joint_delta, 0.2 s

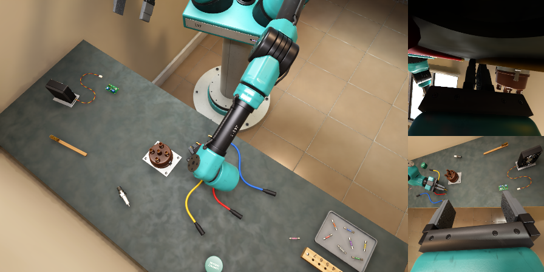R joints -9 -1 132 76 -21 106, 466 -252 301, 81 -1 -59, -13 -98 -16, 94. L joints -6 74 45 26 88 60, 731 42 22, -44 -65 -62, 83 -56 0, 6. Camera 1033 207 938, -37 -15 -92, -34 94 -2

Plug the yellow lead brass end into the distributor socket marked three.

L501501499501500499494
